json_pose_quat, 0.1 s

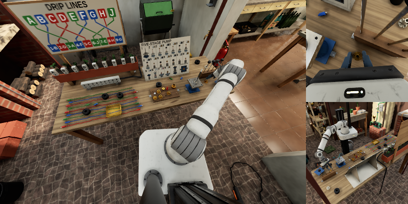R 682 -429 70, 34 30 -89, 65 -76 -1, 32. Base. Camera -8 146 788, 52 -3 -85, -5 -100 0
{"arm": {"position": [0.682, -0.429, 0.070], "rotation": [0.085, -0.913, -0.333, -0.219], "gripper": 0.032}, "base": [0.000, 0.000, 0.000]}

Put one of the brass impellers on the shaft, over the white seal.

{"arm": {"position": [0.681, -0.431, 0.069], "rotation": [0.078, -0.917, -0.324, -0.218]}}
